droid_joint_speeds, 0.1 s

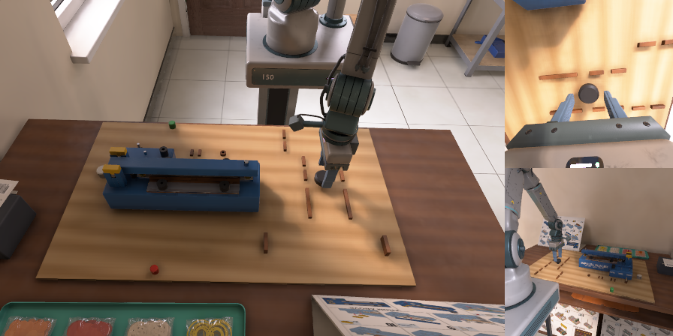R joints -29 38 -26 117 32 31 71, 501 59 52, 0 0 -100, -100 1 0, 56. Torso joints 530. Base. Camera 978 -125 646, -63 2 -77, 0 100 3

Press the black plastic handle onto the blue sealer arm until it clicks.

[0.07, 0.10, 0.08, 0.00, 0.08, -0.10, -0.08, 0.49, 0.000, 0.000, 0.000, 0.00]
